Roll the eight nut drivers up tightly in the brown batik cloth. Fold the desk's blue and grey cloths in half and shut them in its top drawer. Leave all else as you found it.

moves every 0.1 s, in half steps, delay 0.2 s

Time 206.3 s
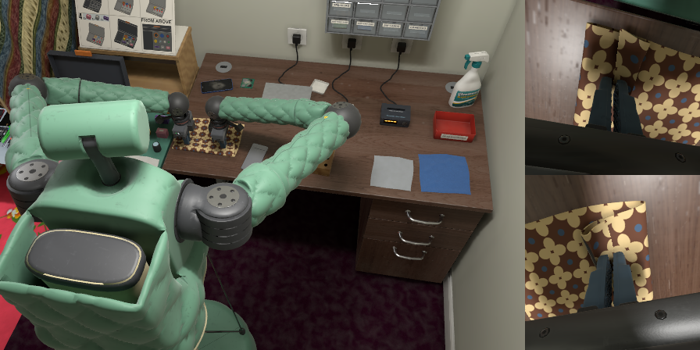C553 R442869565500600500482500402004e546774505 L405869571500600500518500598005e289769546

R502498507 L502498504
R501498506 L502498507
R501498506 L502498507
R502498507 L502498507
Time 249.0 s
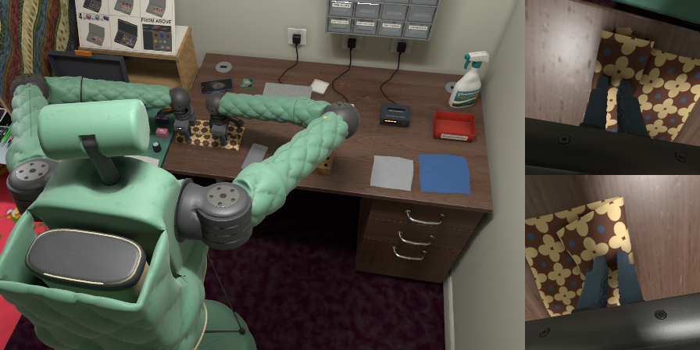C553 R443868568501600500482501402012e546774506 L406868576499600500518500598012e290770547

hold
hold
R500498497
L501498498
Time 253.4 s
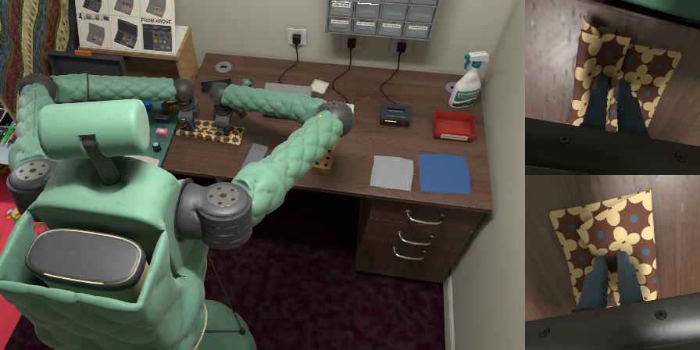C553 R445869582500600499481499402012e541775509 L408869589501600499519500598012e295771549

R502498507 L502498507
R502498507 L501498506
R502498504 L501498506
R502498504 L502500507
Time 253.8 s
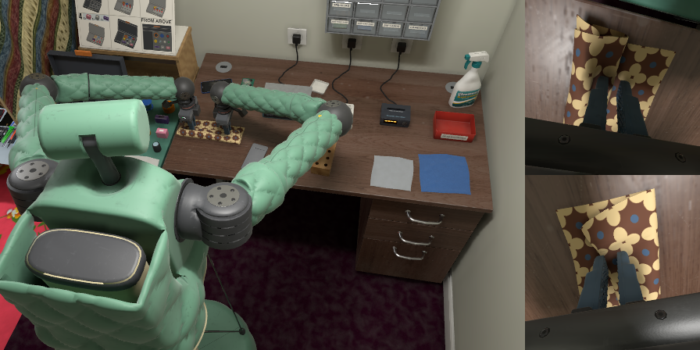C553 R445869583500600500482500402012e541776509 L409869591501600499518500598012e296772549

R502500507 L504498505
R502500507 L502498504
R502498504 L501500506
hold
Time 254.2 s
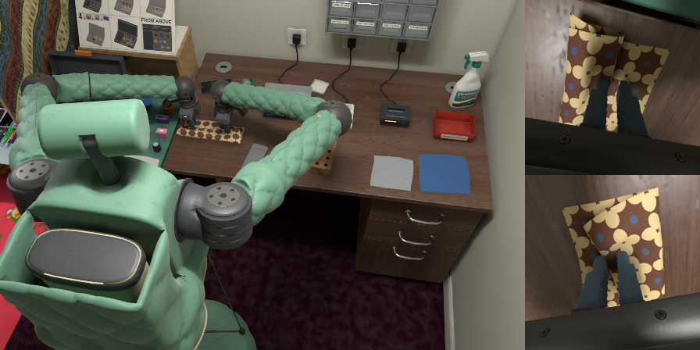C553 R446869585500600500482500402012e540776509 L409869593501600499518500598012e297772549

hold
hold
R501496498 L500496497
R501492498 L500492497502502501500
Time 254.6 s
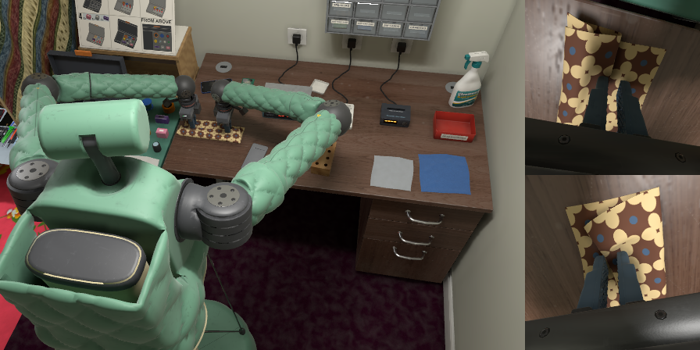C553 R446869585500600500482500402012e540776510 L409869593501600499518500598012e297772549

R500490497 L499490494
R498490493503500500500 L500490493
R498490489 L499490492
R498492486 L497490488
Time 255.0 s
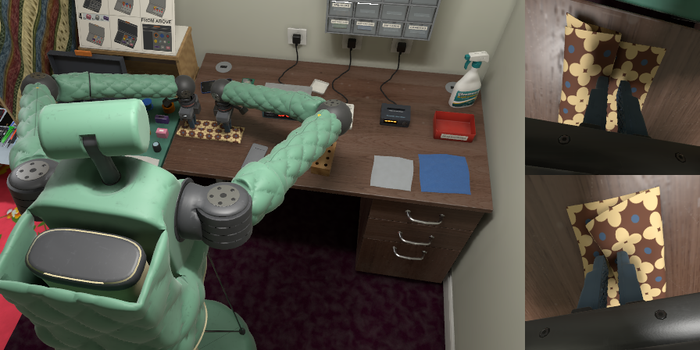C553 R446868585500600500482500402012e541775509 L409868593500600500519500598012e297771549

R498494483 L498492483
R497494480 L499494482
R499494482 L496494482
R498494483 L496494482
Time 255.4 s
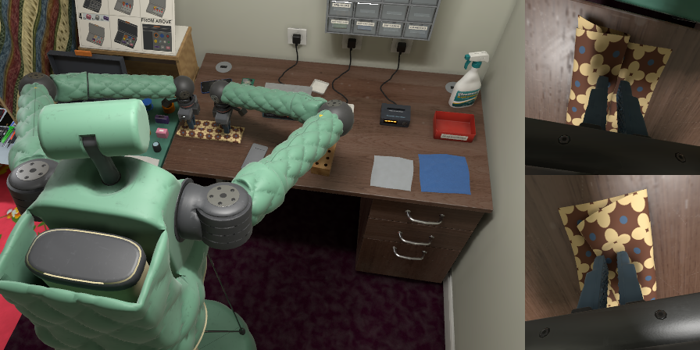C553 R445867582500600501482501402012e542775508 L409867590500600500519500598012e295771549

R496496482 L499496482
R498496483 L499496484
R500498487 L498498486
R500500490 L498500489
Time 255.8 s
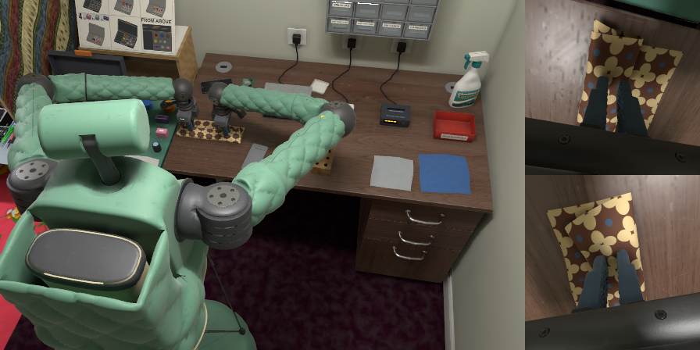C553 R444866578500600501482501402012e543775507 L408866586500600500519500598012e293771548

R499502492 L499502492
R499504494 L499504494
R499504494 L499504494
R500502493 L499504494
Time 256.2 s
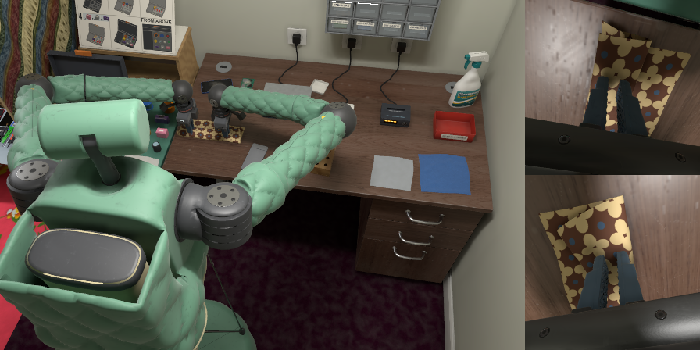C553 R444867577500600501482501402012e544776507 L407867585500600500519500598012e293771548

hold
R500498497
hold
hold
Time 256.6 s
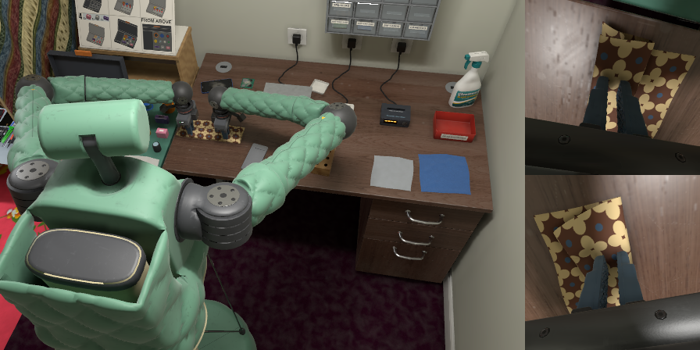C553 R444868576500600501482501402012e544776507 L407868584500600500519500598012e293772547

hold
R501498498
L500498497
R501500498
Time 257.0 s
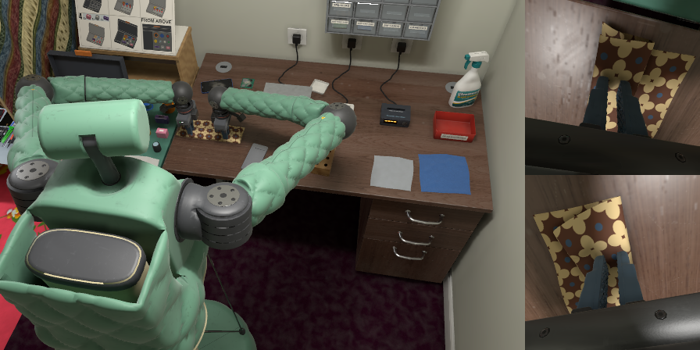C553 R444868576500600501482501402012e544776507 L407868584500600500519500598012e293772547

L501500498
R500500497 L501500498
hold
hold
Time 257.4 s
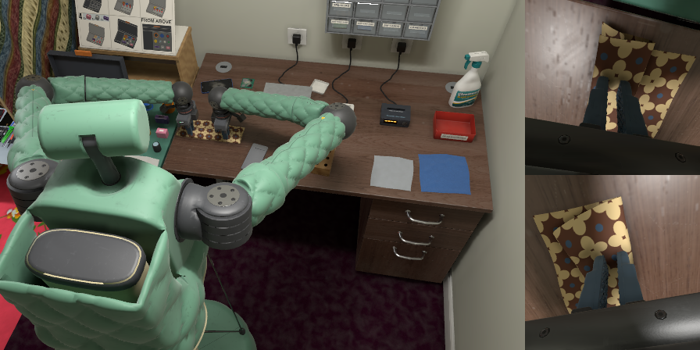C553 R444869576500600501482501402012e544776507 L407868584500600500519500598012e293772547

hold
R502498501 L501500498
R502498504 L502498501
R501500506 L501498506
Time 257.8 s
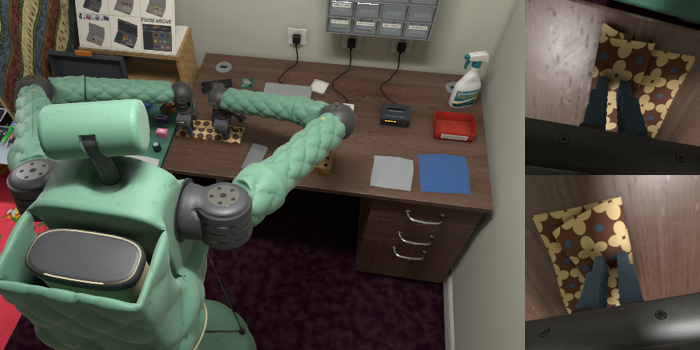C553 R444869577500600501482501402012e543776507 L407868584500600500519500598012e293772547

R501500506 L502498507
R502500507 L502498507
R502500507 L502498507
R502498507 L502498507
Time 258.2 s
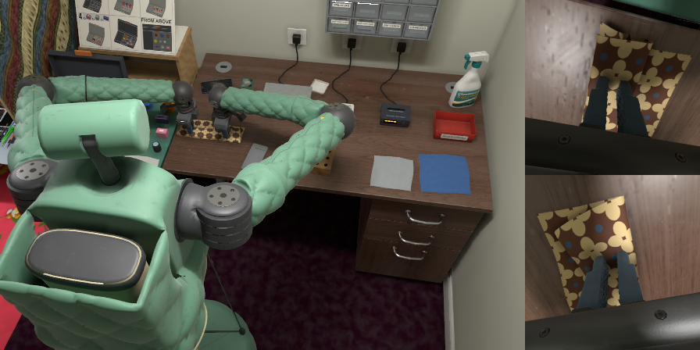C553 R444869578500600501481501402012e543777507 L408868586500600500519500598012e294772548

R504498505 L502500507
R502500504 L502500507
R501500506 L502498504
R502498507 L502498504
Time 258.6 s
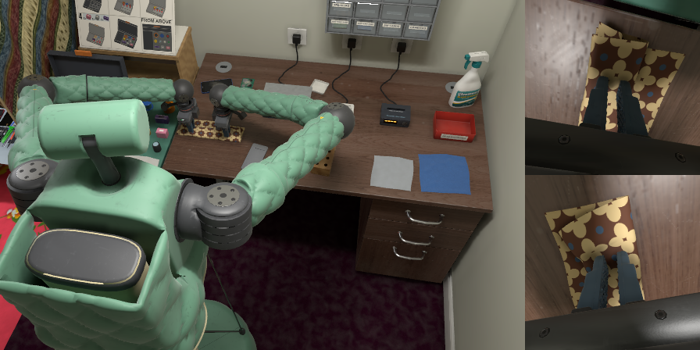C553 R445869580500600501482501402012e542777508 L408868588500600500519500598012e295772548

R502500507 L502498507
R501500506 L502498507
R501498506 L501498506502498501500
R502500507500500500500 L501498506
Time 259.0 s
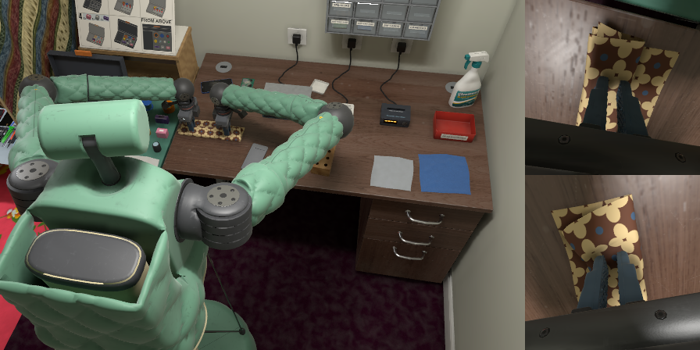C553 R445869582500600501481501402012e542777508 L408868590500600500519500598012e295772548

R502498507 L502498507
R502498504 L502500507
R501500506 L501498506
R502498507 L502498504
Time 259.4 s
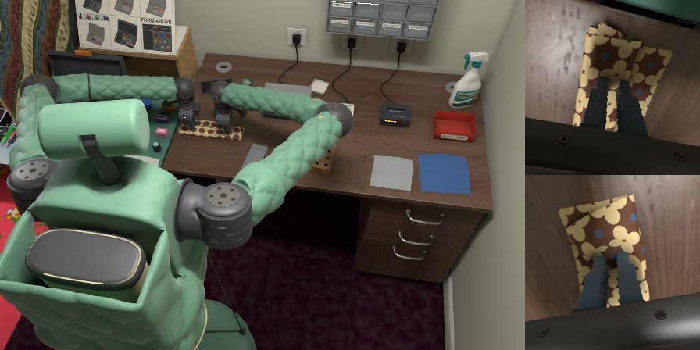C553 R445869584500600500481500402012e541777509 L409868592500600500518500598012e296772549

R502498507 L502498507
R502498507 L502498507
R502498507 L501498506
R502498507 L502498504
